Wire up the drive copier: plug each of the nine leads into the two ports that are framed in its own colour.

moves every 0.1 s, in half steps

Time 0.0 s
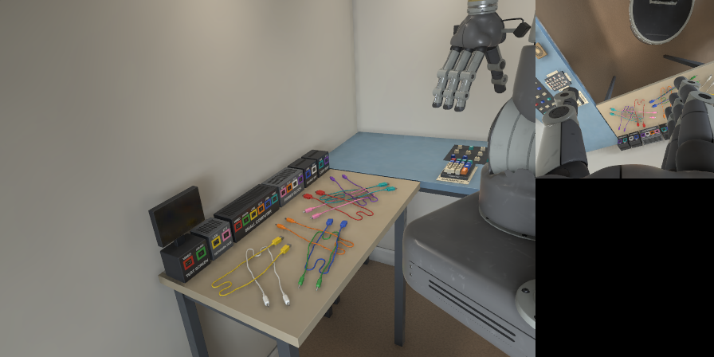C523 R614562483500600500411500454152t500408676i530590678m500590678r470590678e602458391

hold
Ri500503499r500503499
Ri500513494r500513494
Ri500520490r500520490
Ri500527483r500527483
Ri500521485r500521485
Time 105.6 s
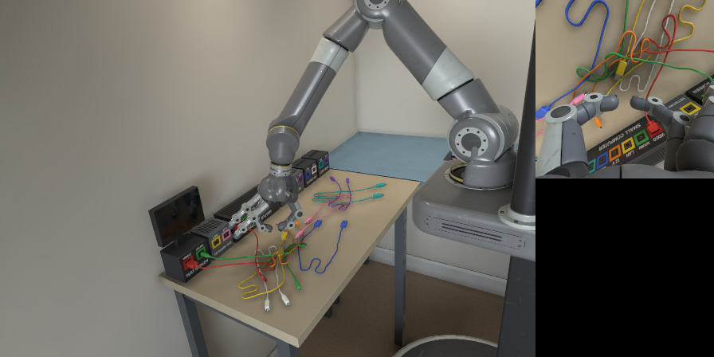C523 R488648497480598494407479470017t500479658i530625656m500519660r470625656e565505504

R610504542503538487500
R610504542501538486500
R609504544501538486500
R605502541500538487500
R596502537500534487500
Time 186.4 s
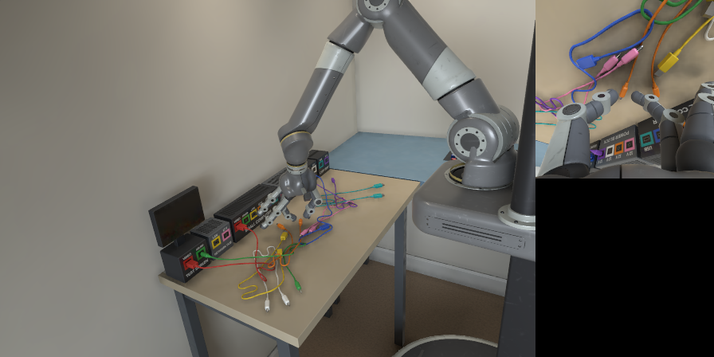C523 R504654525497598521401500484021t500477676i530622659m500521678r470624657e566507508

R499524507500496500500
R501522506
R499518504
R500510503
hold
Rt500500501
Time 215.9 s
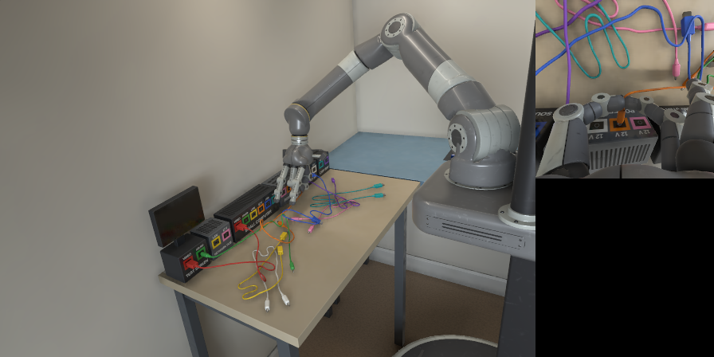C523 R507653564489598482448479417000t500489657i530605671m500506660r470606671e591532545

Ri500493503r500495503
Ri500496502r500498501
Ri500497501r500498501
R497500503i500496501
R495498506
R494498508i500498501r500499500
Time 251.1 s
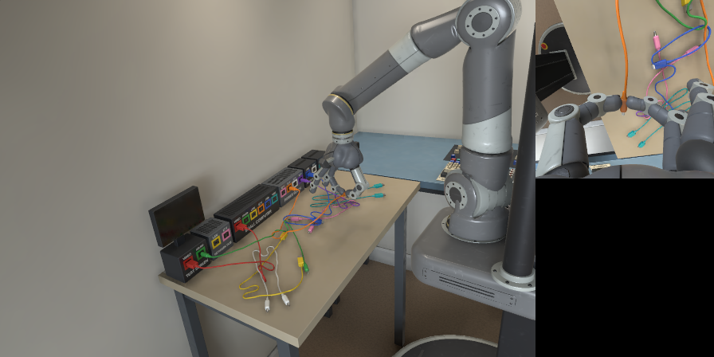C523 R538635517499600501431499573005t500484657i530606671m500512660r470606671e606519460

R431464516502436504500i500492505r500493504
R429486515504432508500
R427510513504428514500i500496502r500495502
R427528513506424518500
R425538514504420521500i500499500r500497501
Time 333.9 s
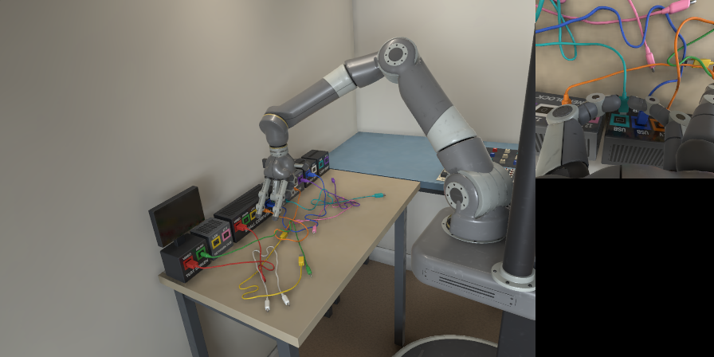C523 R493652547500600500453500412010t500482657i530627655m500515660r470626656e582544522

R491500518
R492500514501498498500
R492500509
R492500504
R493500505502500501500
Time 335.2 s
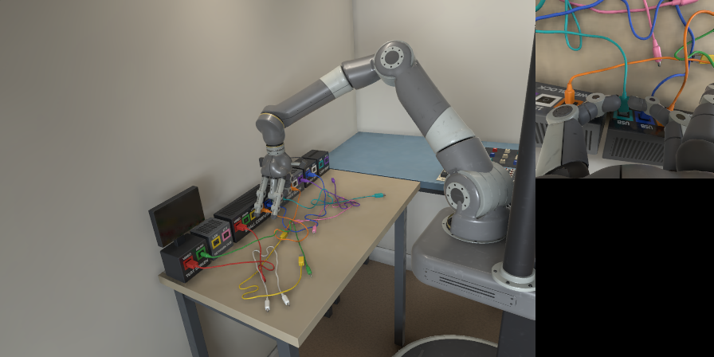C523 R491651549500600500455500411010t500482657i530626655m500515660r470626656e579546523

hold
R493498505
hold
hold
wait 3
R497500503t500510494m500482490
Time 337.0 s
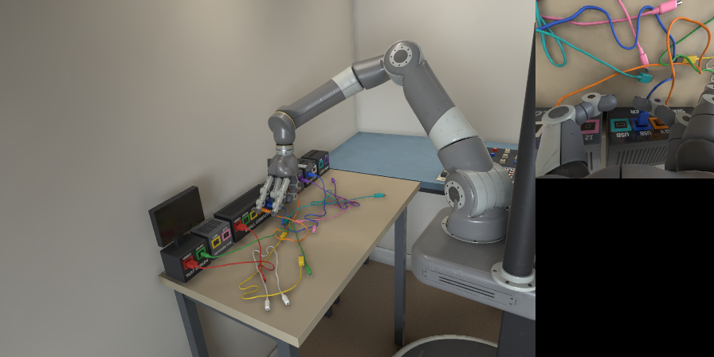C523 R494654545490598483449480416024t500475658i530625657m500522660r470625657e588548528

hold
hold
Rt500505500m500496500
Rm500495500
Rt500505500m500495500
Rt500504500m500495500
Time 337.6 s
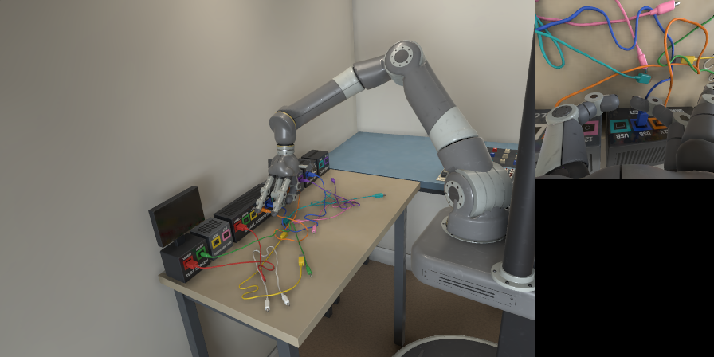C523 R494654545489598483449479417015t500480658i530625657m500518660r470625657e588548529

Rt500503500m500495500
Rt500503500m500495500
Rt500504500m500495500
Rt500504499m500495500
Rt500505499m500495500
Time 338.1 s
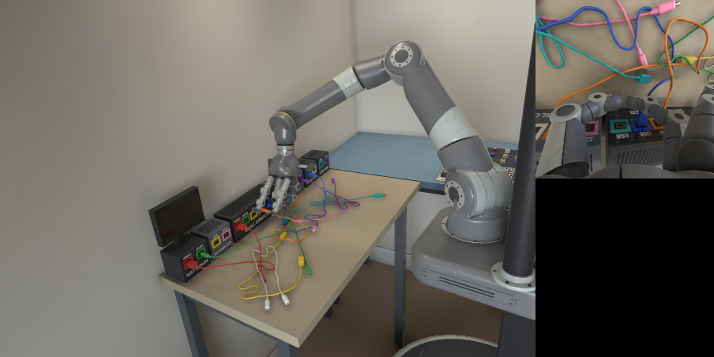C523 R494654545489598483449479417003t500484658i530625657m500511660r470625657e588548529

Rt500505500m500495500
Rt500504500m500495500
Rt500504500m500494500
Rt500505499
Rt500505499
Rt500506499m500495498
Rt500506498
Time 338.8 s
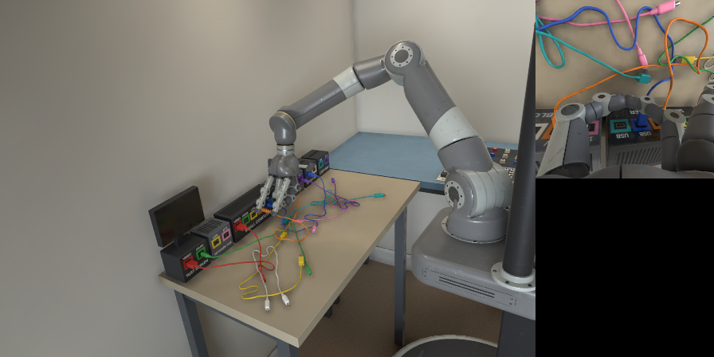C523 R494654545489598483449479417000t500490660i530625657m500508663r470625657e588548529

Rt500503497i500499501m500493495r500499501
Rt500508494i500497503m500485490r500495504
Rt500513490i500493506m500477484r500493506
Rt500516488i500491508m500473480r500492506
Rt500516489i500492506r500492506
Ri500492506r500492506
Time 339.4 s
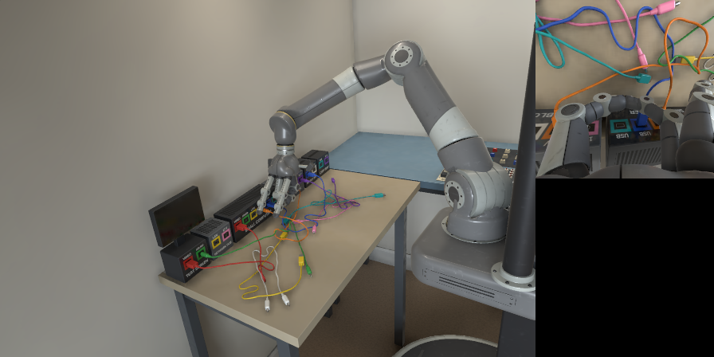C523 R494654545489598483449479417000t500491658i530613667m500507661r470615665e588548529

R499500502i500494504r500492505
R496500502i500498501r500492505
R493500502r500492505
R492500504i500503498r500492505
R491500505r500492505
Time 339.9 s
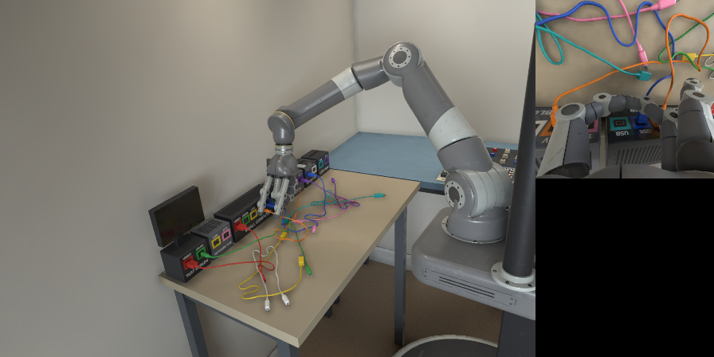C523 R493653546489598483449479417000t500491658i530604673m500507661r470602673e587548529

R492500504i500504497r500493503
R495500503r500496502
R496500502r500497501
Ri500505497r500498501
R498498499r500498501
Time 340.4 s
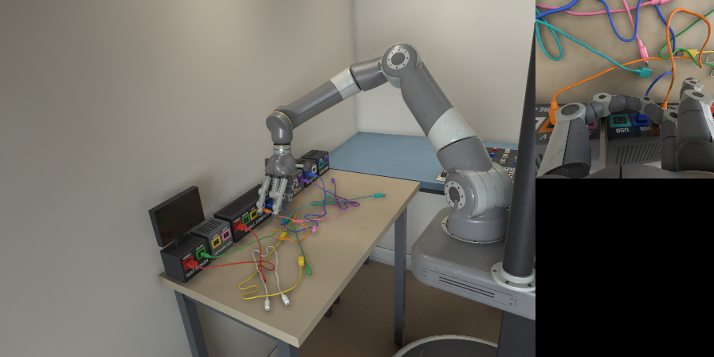C523 R491653546489598483449479417000t500491658i530604673m500507661r470596676e586549530

R499498502
R500502503r500499500
R500504503
R500504503
R497504500
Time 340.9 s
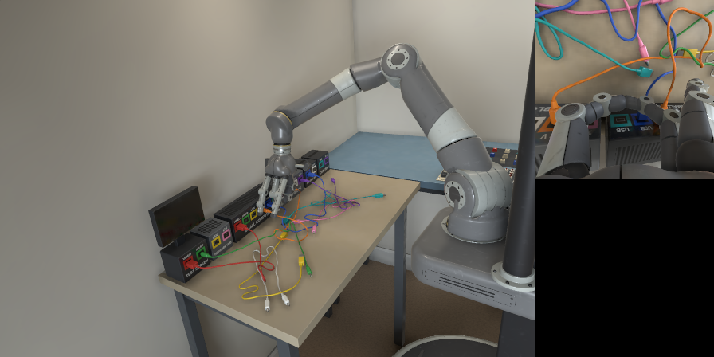C523 R491654546489598482449479417000t500491658i530608671m500507661r470594676e586550530

R496502499
R497498500
R497498503
hold
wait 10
R503492497t500513491i500502499m500477483r500503499
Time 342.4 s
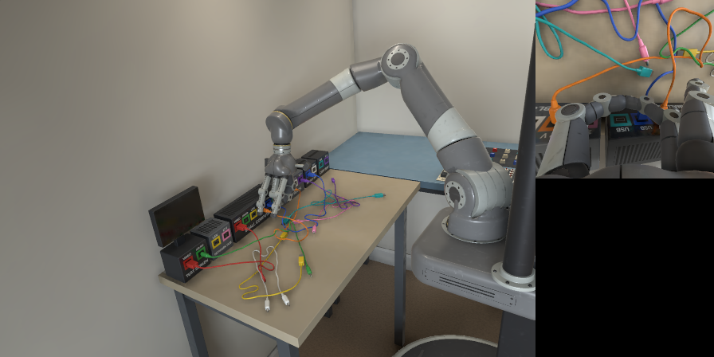C523 R491653547489598483449479416000t500491658i530608671m500507661r470594676e586550530

R509482492t500503496i500505496m500491492r500514493
R519476489501496498500t500491499i500513490m500508498r500521488
R525476492503488497500t500487500i500513490m500514499e519484489
R534482496507476495500i500512491r500516489e520486491
R544488500509466495500t500493501i500506495r500512491
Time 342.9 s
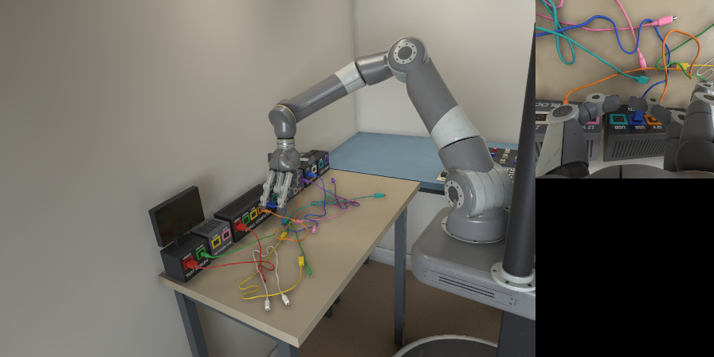C523 R497648545492599485458483411014t500480658i530618663m500518660r470617664e590545527

R548490500512462494500i500505496
R550490502514458496500i500504496
R550490502514458496500i500503497
R548490500514460496500i500503497r500502498
R538492500511468499500i500505496
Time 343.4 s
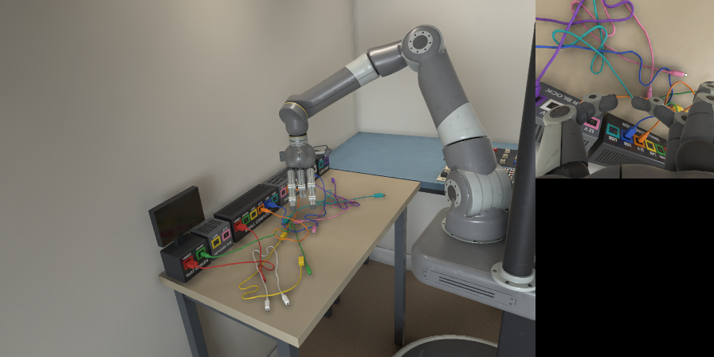C523 R511645545499600496495496400020t500477658i530621660m500521660r470623659e598538520

R528496500508478499500
R516498500504488498500i500503497
hold
hold
R500500500500500500500
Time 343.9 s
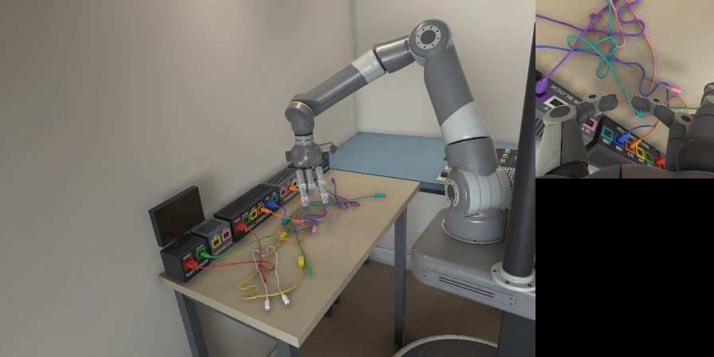C523 R515645545500600500506500400020t500477658i530625656m500521660r470623659e601536517

hold
hold
R497504500497488500500
R494508501496472499500
R492512501493456499500
R488514498490444497500
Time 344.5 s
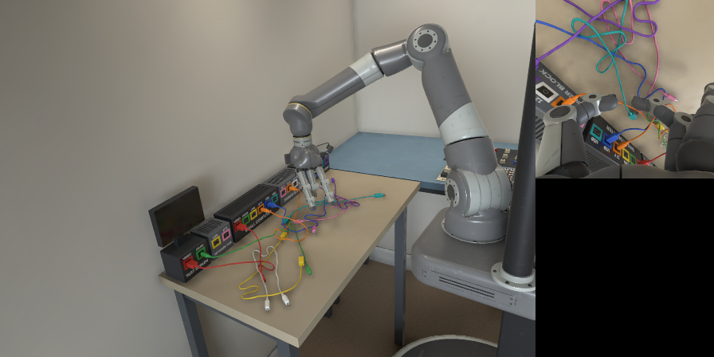C523 R514647545501600496532496405020t500477658i530625656m500521660r470623659e600538521

R490516500491442495500
R490518500493448497500
R494526498495464496500
R496536499498480499500
R497540500500492500500e492522522
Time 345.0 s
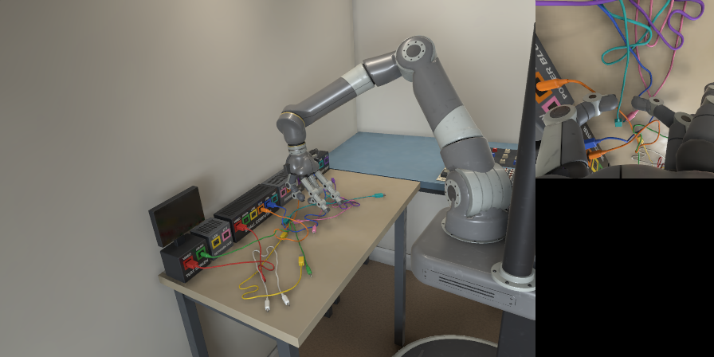C523 R512654545506599492563490423020t500477658i530625656m500521660r470623659e596546529

R500536500500498500500
R500530500
R500524500
R500512500
R501504498
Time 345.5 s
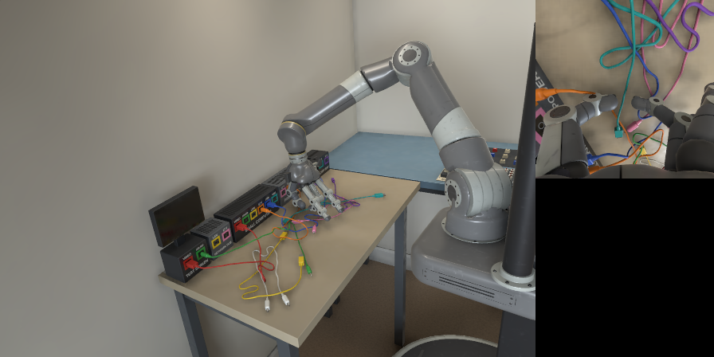C523 R512660545507599492563490423020t500477658i530625656m500521660r470623659e595549532

R501500498
Rt500501500
hold
Rt500505500m500495500r500502498
hold
Rt500505500m500495500
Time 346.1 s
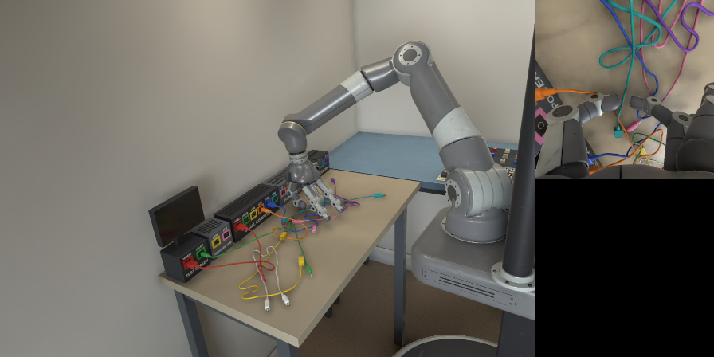C523 R512660545506599492563490423013t500481658i530625656m500517660r470622659e595549532

Rt500504500m500495500
Rm500495500
Rt500504500m500495500
Rt500504500m500495500
R500500500t500504499m500495500
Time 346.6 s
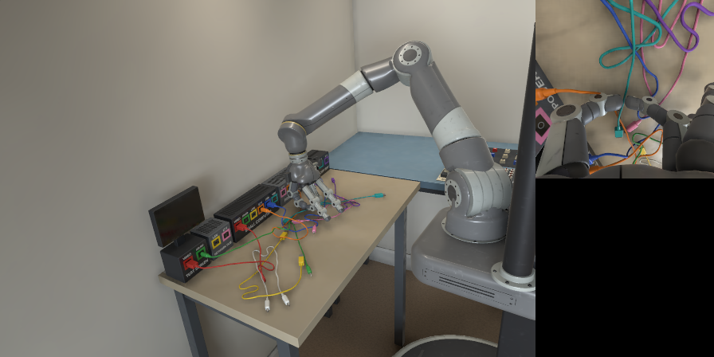C523 R512660545506599492563490423001t500485658i530625656m500509660r470622659e595549532

Rt500505499m500495500
Rt500505500m500495500
R501494498m500495500
R503480500498500499500t500505499
R504470498t500506499
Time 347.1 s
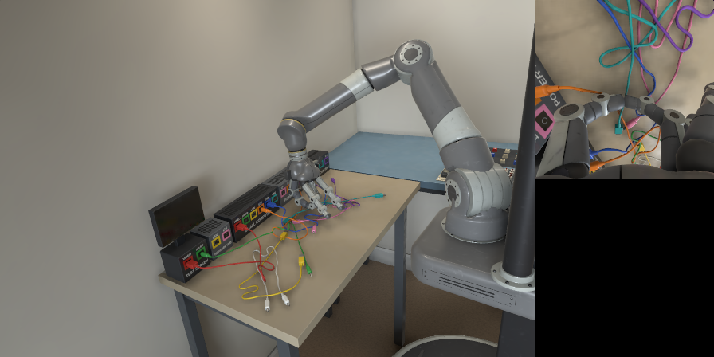C523 R512657545507599492563489423000t500488659i530625656m500507662r470622659e595548531

R504464498
R508464496498500499500t500507498
R515466491498502499500t500503497i500499501m500494496r500502498
R525474484t500506495i500494505m500488493r500499500
R540488476498504499500t500509493i500493506m500483489r500496503
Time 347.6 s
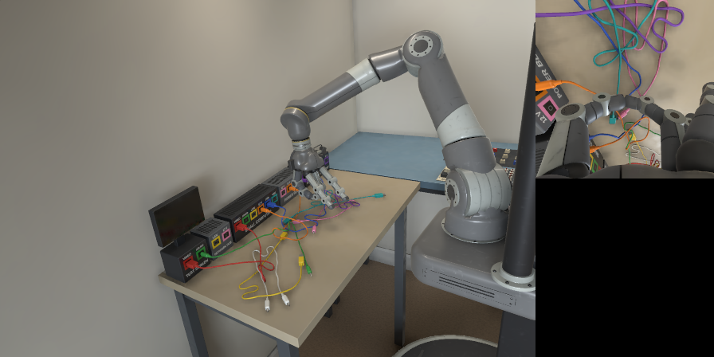C523 R517649542507599491562488423000t500490659i530622659m500507662r470619662e599543526

R549496471498504499500t500502498i500494505m500498497r500500499
R555498467500504500500t500501498i500499501m500500498r500505496
R556498466500504500500i500502498r500508493e544472468
R557500464498506499500t500502498i500501499m500496497r500506495e542476467
R558504470498508499500i500496503r500501499
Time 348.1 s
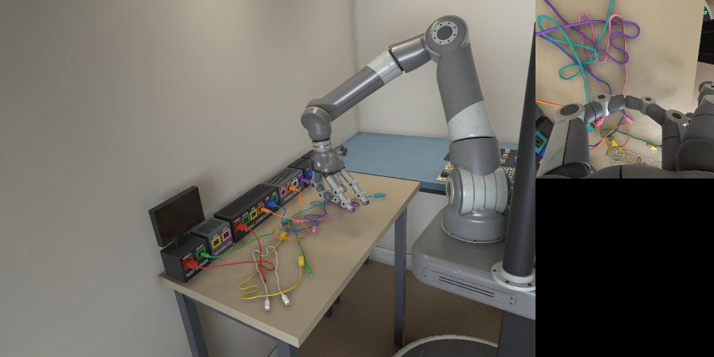C523 R532649533507599491558488420000t500489658i530620661m500509661r470619662e611535517

R560508474498512499500i500494505m500496498r500499500
R560516479498516499500i500493505r500499501
R560524486500518500500i500495504m500497498
R557526490500520500500t500501499r500502499
R550526492498520499500i500498501
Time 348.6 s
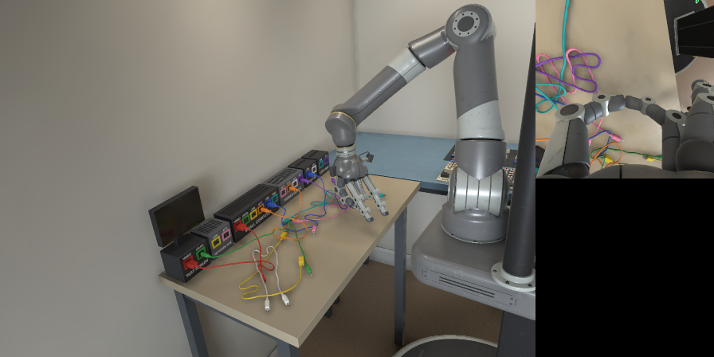C523 R549655528505599490544489411000t500489658i530612667m500509660r470617664e620529506

R535530498498514499500
R517532501500510500500i500499500r500499501
R506530502500506500500r500498501
R502528501500504500500r500499501
R499520502m500498498
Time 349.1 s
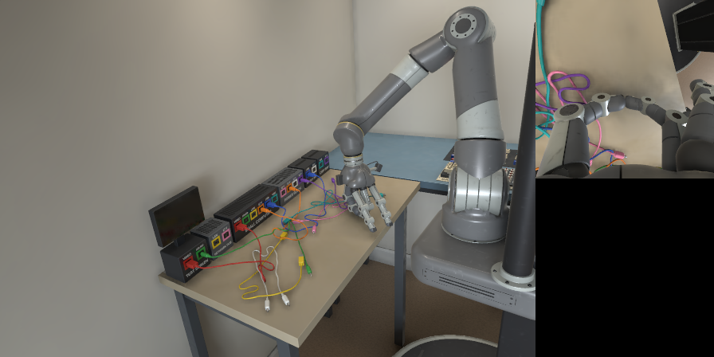C523 R552663528504599489537488408000t500489658i530610667m500509660r470616665e621531509

R500508500t500501499r500498501
Rr500500499
Ri500498501r500500499
Ri500499501r500496502
R500492500t500499499i500501500m500499499r500497502
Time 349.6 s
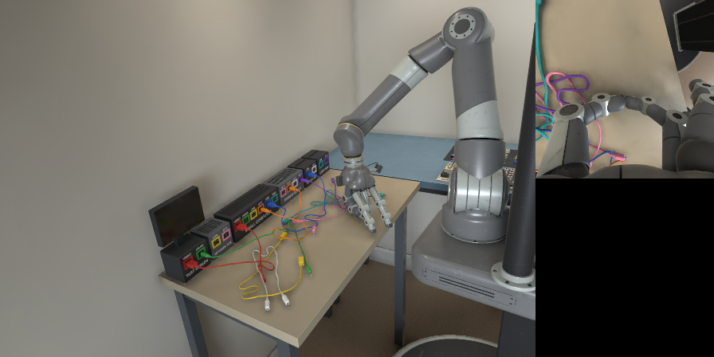C523 R552663528504599489537488408000t500489657i530610668m500509660r470612666e620531509

R500476500t500493500i500507495m500506500r500503498
R500460500t500487501i500512491m500512501r500511492
R500450500t500487501i500513490m500513501r500512491
R493452502t500492500m500508500
R482462506500494500500
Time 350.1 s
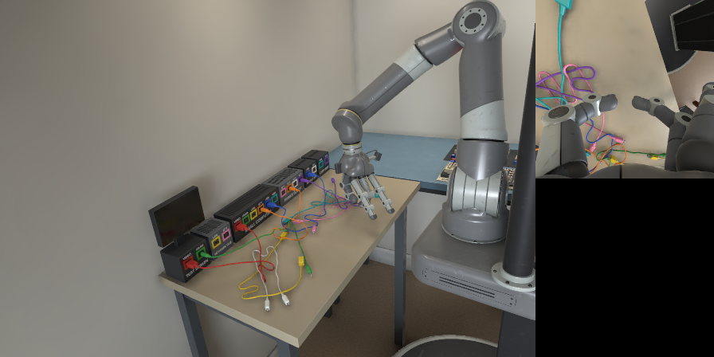C523 R551652529504599489537489408022t500476658i530624657m500522660r470624658e622527501

R464478512500488500500
R445492517500482500500t500500501
R430498520502476501500m500499500
R417500526503472503500
R409502530503472503500t500501500
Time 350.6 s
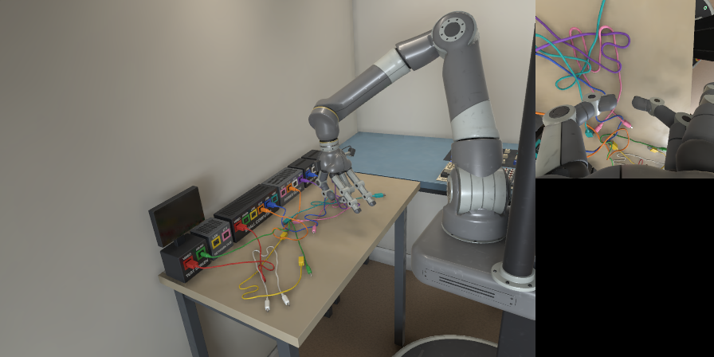C523 R533650534505599491556490418022t500476658i530625657m500521660r470624657e614533513

R406506537504474501500m500499500
R412510539503480503500t500501500
R430516536502490501500
R452522534
R471528523
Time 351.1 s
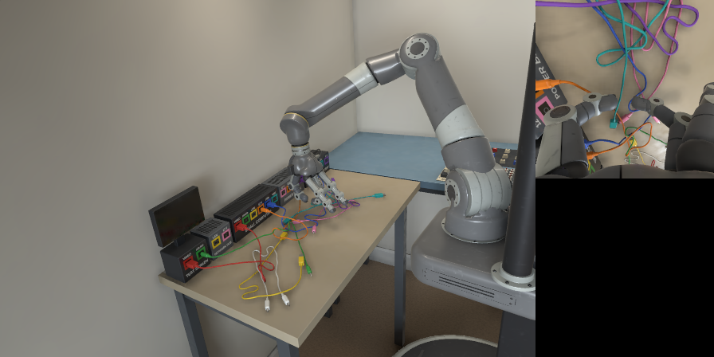C523 R514654544507600493566490425021t500477658i530625657m500521660r470624657e598544528

R486532512
R495532506
R499532502
R501528498
R501522498
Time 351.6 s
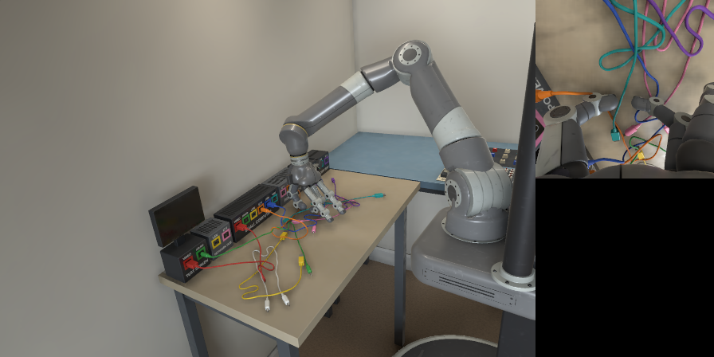C523 R513663545506600494566491425021t500477658i530625657m500521660r470624657e595549532

R500512500
Rt500501500
hold
hold
Rt500504500m500495500
hold
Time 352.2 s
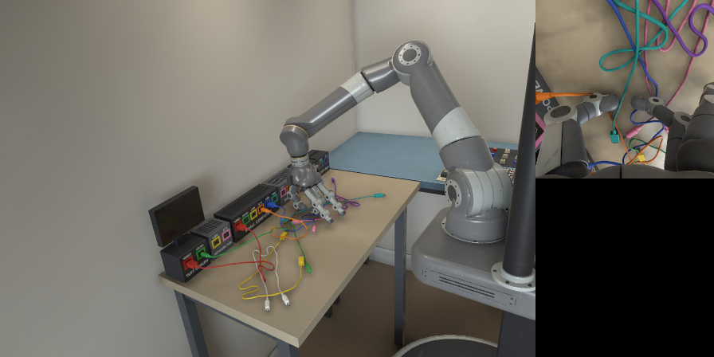C523 R512663545505600494566492425016t500479657i530625657m500518660r470624657e595549532

Rt500504500m500495500
Rt500504500m500495500
Rm500495500
Rt500504500m500495500
Rt500504500m500495500
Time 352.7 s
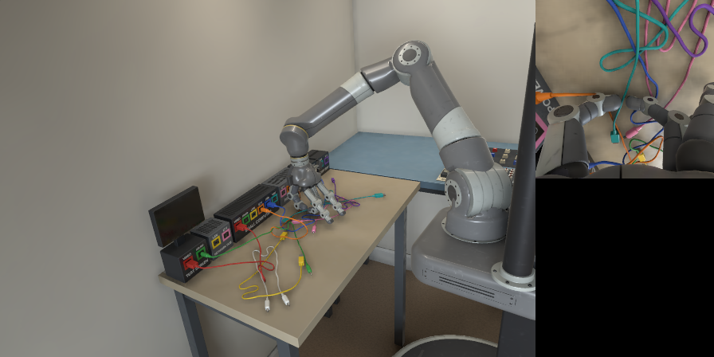C523 R512663546505600494566492425005t500482658i530625657m500511660r470624657e595549532

Rt500504500m500495500
Rt500504500m500495500
R503500497t500505500m500495500
R503488497t500500499m500498500e507500501
R505474497t500504497i500498502m500494496r500498502
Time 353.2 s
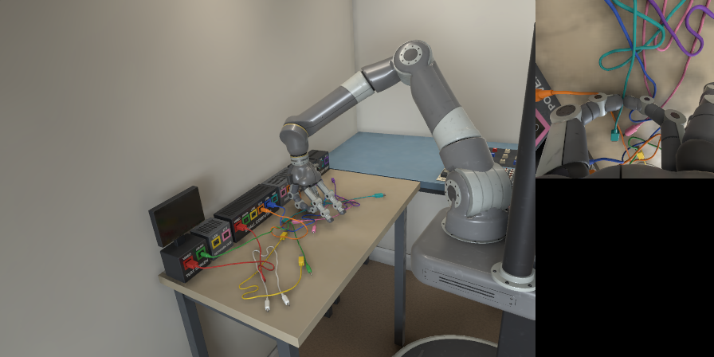C523 R513661545506600494566491425000t500484658i530625657m500507661r470624657e595549532

R504464498t500508496i500494505m500488493r500494505
R504460498t500510495i500493506m500485491r500493506
R504460498i500492506r500492506
R508460496i500492506r500492506
R520470488500502500500t500508496i500492506r500492506
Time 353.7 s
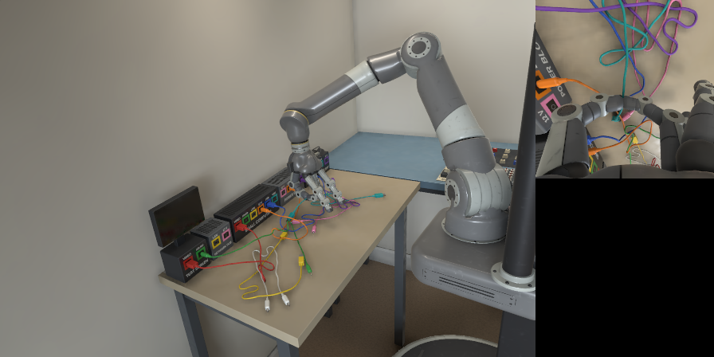C523 R515650544506600494566492425000t500487657i530614666m500504659r470614666e599544527

R533482478500504500500i500492505r500492505
R547490471500506500500i500492505r500492505
R556496466500508500500i500492505r500492505
R559498462498508499500i500492505r500492504e544472464
R561500462498508499500i500493504e543474463
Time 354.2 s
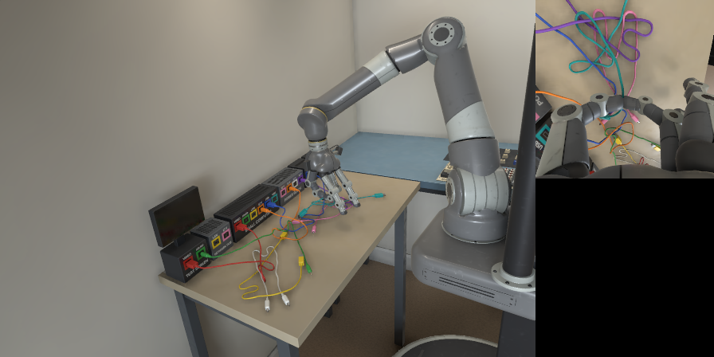C523 R529649535505600494561492421000t500487657i530602674m500504659r470601674e609535517

R562504465498510499500i500496502r500496502
R562508471498514499500r500495502
R563518479498518499500i500498500
R563526486500520500500
R557528490500520500500i500497501
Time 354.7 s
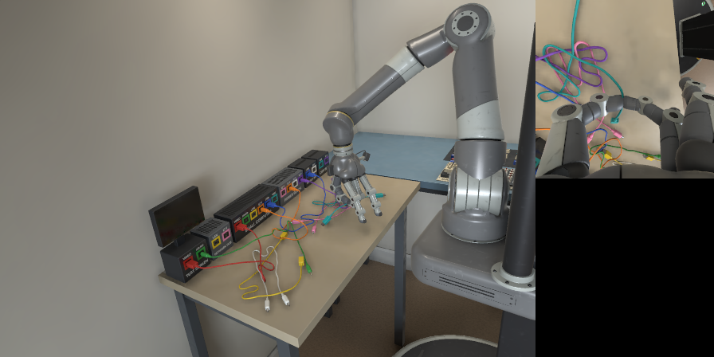C523 R546653529504600493547492412000t500487657i530597675m500504659r470595676e619529505

R550528492497520500500
R532530498498514499500i500498501
R514534501500510500500
R503532503500506500500
R500526503500504500500
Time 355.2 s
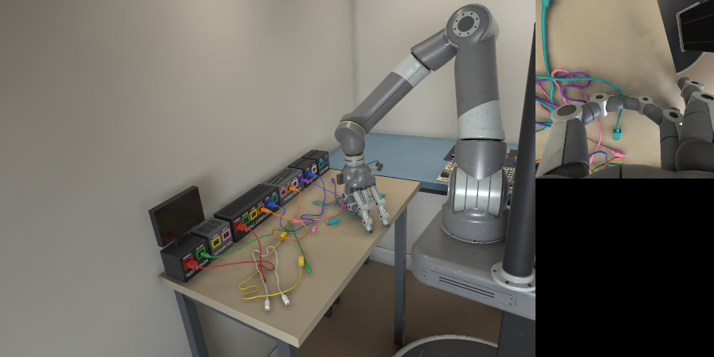C523 R552662528503600492537491407000t500487657i530595676m500504659r470595676e621529506

R500514503
R500508500
hold
hold
R505504491
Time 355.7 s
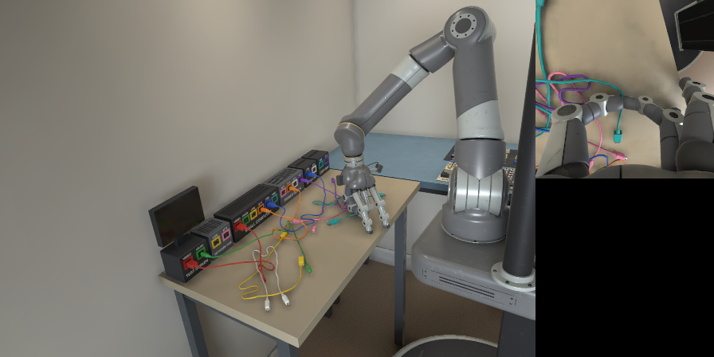C523 R552663528503599490536489408000t500487657i530597675m500504659r470596675e621531508

R510504485
R512504482
R514504483
R509504489
R505504494
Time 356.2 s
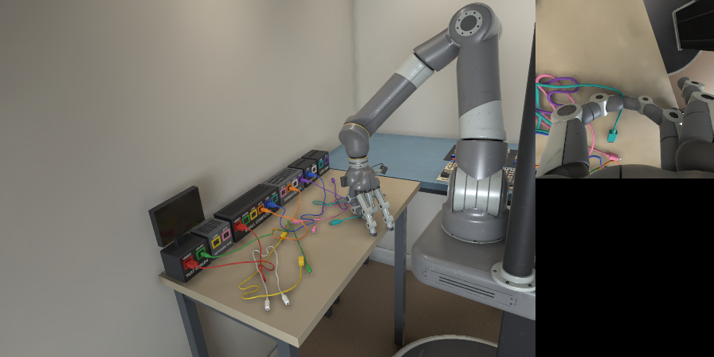C523 R555663525503599490536490407000t500487657i530595676m500504659r470596675e622529505

hold
hold
hold
R501504498t500504497i500507496m500494495r500507497
Rt500495500i500517491m500508499r500510495
Rt500488502i500526484m500518501r500516491
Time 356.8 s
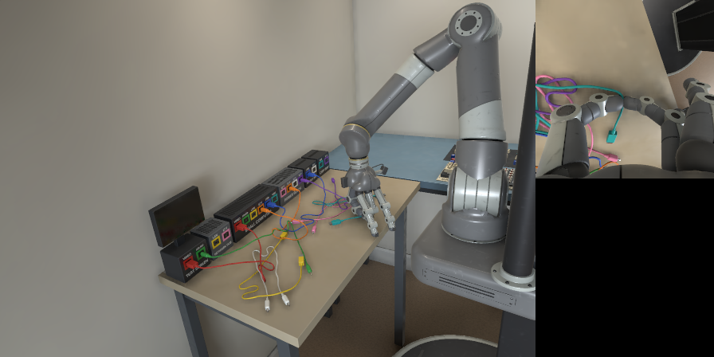C523 R555663524503599490536490407001t500485657i530607670m500509659r470604672e622529504

Rt500487501i500519487m500518501r500522485
R499500502503500500500t500488501i500512490m500513501r500519486
R499500502t500490501i500506495m500505500r500511491
R499498502t500492502m500501500
R500488500
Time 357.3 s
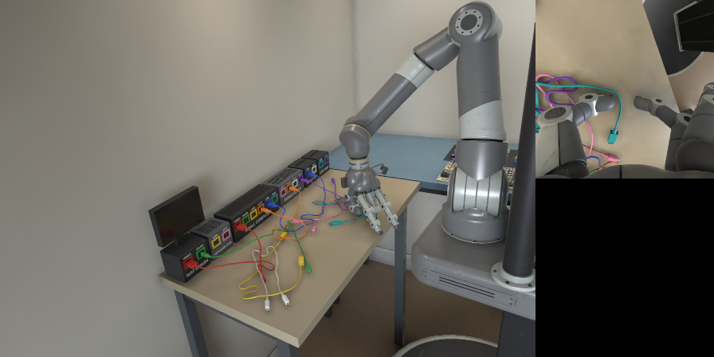C523 R555663524503600492536491407030t500471658i530625657m500524660r470625657e621528503

R500476500500498500500
R494470498500496500500t500502500
R487472494502492501500t500504500
R474480487504484501500t500505499
R465486480506476502500
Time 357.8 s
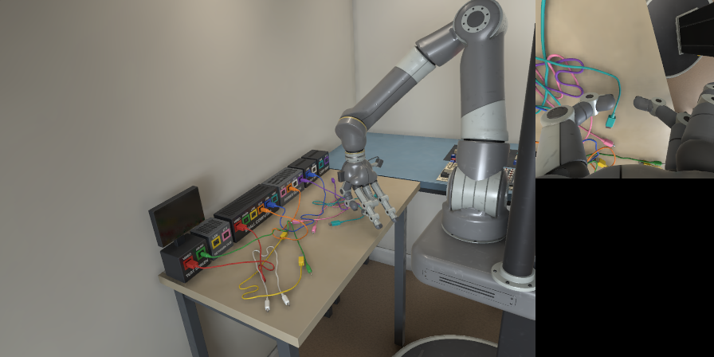C523 R551656522503600495545494411027t500473658i530625657m500524660r470625657e621526498

R461490479506474505500
R459492480506474505500t500501500
R465492482505478504500
R470494486503482503500
R483496492502488501500
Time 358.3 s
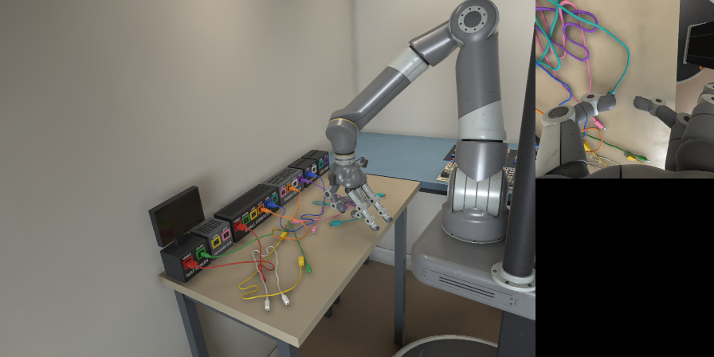C523 R541654518501600500563500423026t500474658i530625657m500524660r470625657e618526498

hold
hold
hold
hold
R496488502500504500500
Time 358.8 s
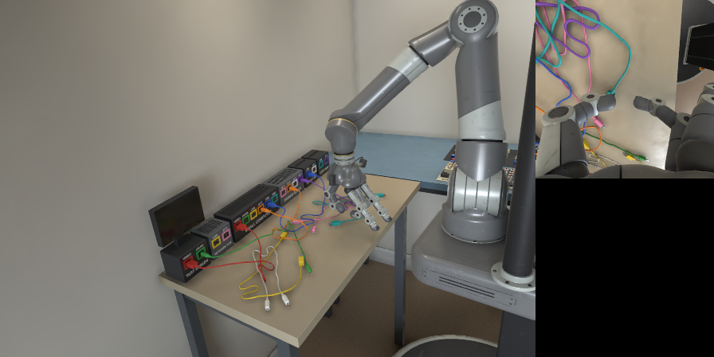C523 R541653518500600500564500423026t500474658i530625657m500524660r470625657e618526498

R492478504500508500500
R481482508500514500500
R470492512498520499500
R467506512498522499500
R474520510498520499500
